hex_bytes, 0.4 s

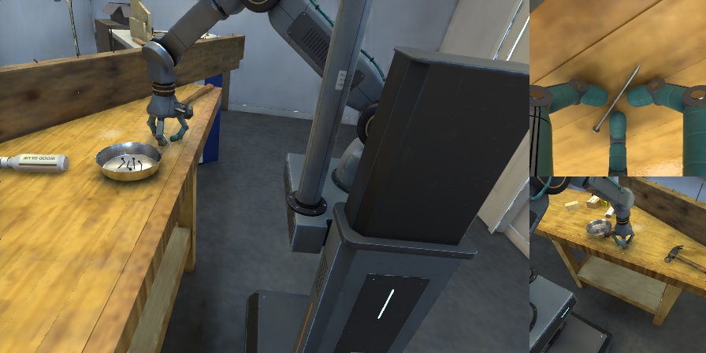R -243 440 850, 0 100 0, -87 0 -49, 22, tips 0 -19 132, 16 9 132, -16 10 132. Camera 1339, 7 52 85, 99 -12 0

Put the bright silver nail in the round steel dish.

800800800800800800E908008408007CD7E68068347E4809
